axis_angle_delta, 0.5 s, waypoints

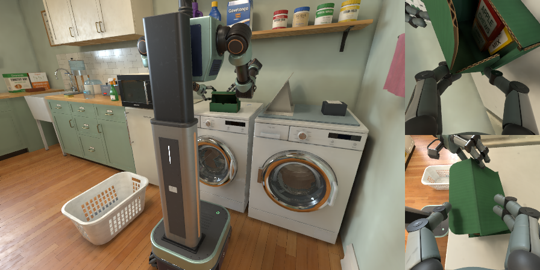R 574 -60 1021, -3 72 -69, 100 1 -3, 78, tips 0 -48 146, 12 47 147, -12 47 147. L 597 93 969, 72 -53 -45, -23 43 -87, 41, tips 0 30 146, 12 -29 147, -12 -28 147. Base. Camera -800 -468 1195, 85 40 -35, 42 -91 -3

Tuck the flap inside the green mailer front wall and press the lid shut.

right position: 0.6 0.7 -1.5; rotation: -0.28 0.49 0.82 3.5; gripper: 6.6; thumb: 0.0 0.4 0.0; index: 0.0 -0.5 0.0; middle: 0.0 -0.5 0.0
left position: 0.0 0.0 -0.1; rotation: 0.92 -0.17 -0.36 0.1; gripper: 3.9; thumb: 0.0 -0.1 0.0; index: 0.0 0.5 -0.1; middle: 0.0 -0.1 0.0
base: 0.0 0.0 0.0
